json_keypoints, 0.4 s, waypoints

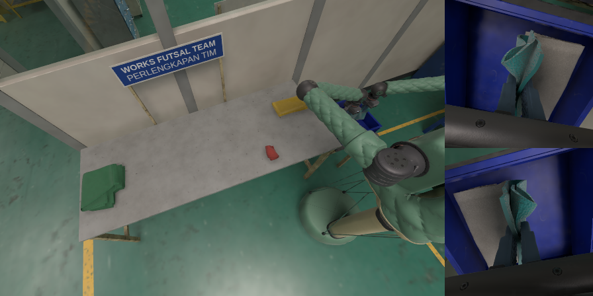R 586 -334 874, -5 0 -100, -100 0 5, 8. L 586 -190 873, -5 0 -100, 100 0 -5, 10. Base. Camera 0 905 2160, 46 -7 -88, -33 -94 -9
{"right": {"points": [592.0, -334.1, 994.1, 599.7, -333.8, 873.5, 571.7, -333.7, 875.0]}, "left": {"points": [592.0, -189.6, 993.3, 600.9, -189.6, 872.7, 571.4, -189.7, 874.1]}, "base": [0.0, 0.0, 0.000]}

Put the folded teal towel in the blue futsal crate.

{"right": {"points": [679.4, -333.3, 920.9, 672.5, -333.1, 800.4, 647.7, -333.1, 804.5]}, "left": {"points": [680.5, -189.6, 921.3, 672.9, -189.8, 800.9, 648.5, -189.7, 805.0]}}
